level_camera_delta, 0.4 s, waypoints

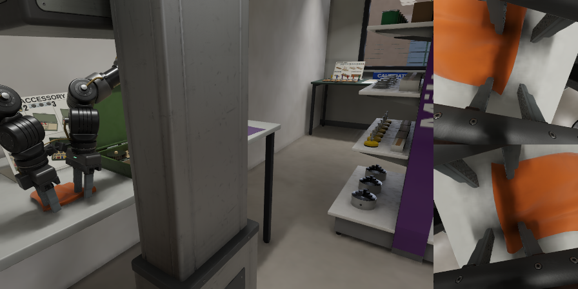R -404 368 745, -14 99 -9, -81 -6 59, 43. L -456 368 671, 5 99 16, 80 6 -59, 43. Base. Camera 391, -1 30 95, 100 2 0

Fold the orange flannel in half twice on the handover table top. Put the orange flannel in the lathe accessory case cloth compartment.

R500507500500500500500 L500507500500500500500
